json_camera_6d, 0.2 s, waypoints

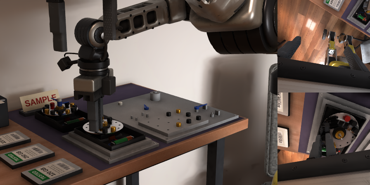R -97 73 1034, 1 96 29, 33 -27 90, 11. L -84 -89 738, 1 96 29, 57 -24 79, 110. Base. Camera 1266, -1 -96 -28
{"right": {"position": [-0.097, 0.073, 1.034], "rotation": [-0.944, -0.088, 0.318, 0.330, -0.271, 0.904], "gripper": 0.011}, "left": {"position": [-0.084, -0.089, 0.738], "rotation": [-0.820, -0.157, 0.550, 0.572, -0.238, 0.785], "gripper": 0.110}, "base": [0.000, 0.000, 0.000]}

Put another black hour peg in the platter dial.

{"right": {"position": [-0.097, 0.076, 1.035], "rotation": [-0.944, -0.089, 0.319, 0.331, -0.271, 0.904], "gripper": 0.008}, "left": {"position": [-0.085, -0.089, 0.738], "rotation": [-0.821, -0.157, 0.550, 0.572, -0.238, 0.785], "gripper": 0.110}, "base": [0.000, 0.000, 0.000]}
